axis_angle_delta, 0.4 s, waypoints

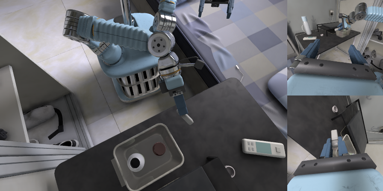R 628 5 145, 80 6 -59, 59 -26 77, 22. L 326 274 191, 81 -58 -7, -58 -80 -17, 94. Camera 718 -156 654, -33 11 -94, 34 94 -2

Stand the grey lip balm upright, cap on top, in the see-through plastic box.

right position: 0.1 -6.8 2.4; rotation: -0.76 0.09 0.65 40.9; gripper: 1.9
left position: 0.0 0.0 0.0; rotation: 0.79 -0.51 0.34 0.1
